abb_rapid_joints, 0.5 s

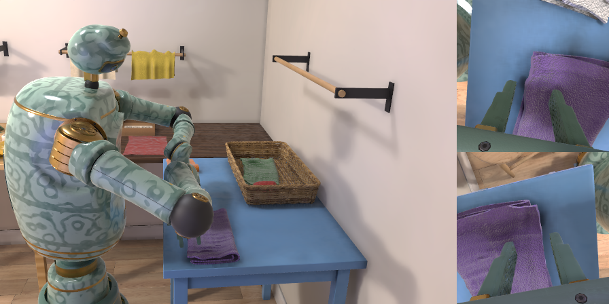R joints 79 36 -98 132 91 -105 42, 345 -112 51, 14 1 -99, -99 1 -14, 40. L joints 80 33 -98 129 92 -106 42, 349 97 50, 14 0 -99, 99 -1 14, 40. Torso joints 301. Base. Camera 263 -1222 715, 16 93 -33, 99 -15 4
T_ROB_R: MoveAbsJ [79.1,36.1,-97.5,131.6,90.9,-105.4,41.6], vmax, fine, tool0;
T_ROB_R: g_MoveTo 39.8;
T_ROB_L: MoveAbsJ [79.9,32.6,-98.1,129.5,91.8,-106.0,42.5], vmax, fine, tool0;
T_ROB_L: g_MoveTo 39.9;
Set_torso [301.0];
Set_base [0.0,0.0,0.0];

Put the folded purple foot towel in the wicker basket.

T_ROB_R: MoveAbsJ [80.2,34.6,-97.5,131.3,91.0,-106.5,43.1], vmax, fine, tool0;
T_ROB_L: MoveAbsJ [80.8,31.4,-98.1,129.5,91.3,-106.9,43.9], vmax, fine, tool0;
Set_base [-0.1,0.0,0.0];
